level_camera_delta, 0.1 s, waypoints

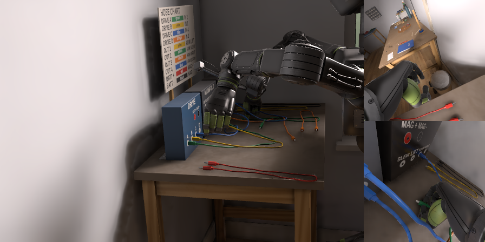R 239 506 1824, -17 99 3, 16 0 99, 3, tips 18 32 107, 18 56 109, 7 44 65, -9 40 58, -21 40 53. L 52 366 1215, -22 97 8, 31 0 95, 9, tips 17 -30 107, 18 -64 108, 6 -43 74, -10 -40 66, -21 -40 60. Base. Camera 504, -2 26 97, 100 7 0

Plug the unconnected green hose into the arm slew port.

R500501500500500501504t500496501i500504499m500500500r500500500l501500500 L500500500500500500501t500500500i500500500m500500500r500500500l500500500 B500500500
